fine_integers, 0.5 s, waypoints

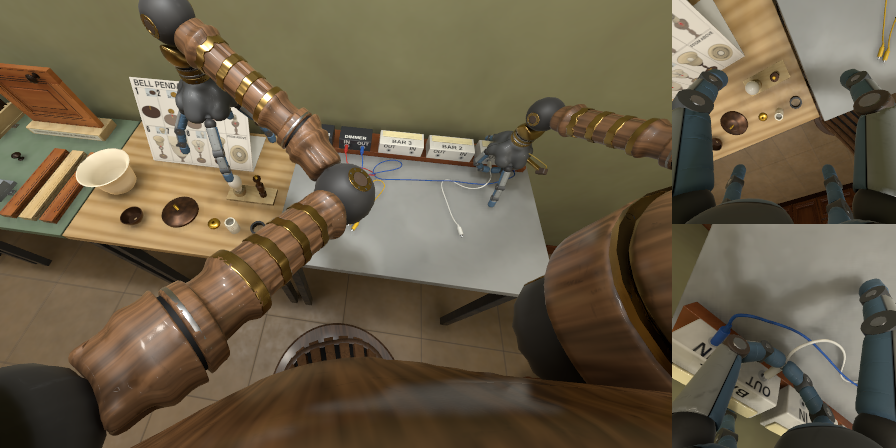R 615 -663 41, 15 -5 -99, 32 95 0, 2, tips 0 -10 163, 130 0 170, 0 11 162, -134 0 167. L 657 165 287, 0 0 -100, 0 -100 0, 195, tips 0 110 179, 110 0 179, 0 -110 179, -110 0 179. Base. Camera 101 -17 798, 47 -8 -88, -18 -98 0
61476,-66296,4149,4784,29485,-331,197,0,-1049,16278,12970,-34,16984,-36,1108,16249,-13423,3,16680,65708,16536,28689,-31398,2,31,19540,0,10978,17883,10974,4,17884,0,-10975,17884,-10984,4,17878,0,0,0

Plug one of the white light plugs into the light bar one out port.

61356,-66297,3646,4876,30048,-245,0,0,-803,16053,13270,-34,16784,-36,909,16150,-13282,-14,16754,65640,16560,28718,-31407,1,26,19540,0,10978,17883,10974,4,17884,1,-10975,17884,-10984,4,17878,3,1,3
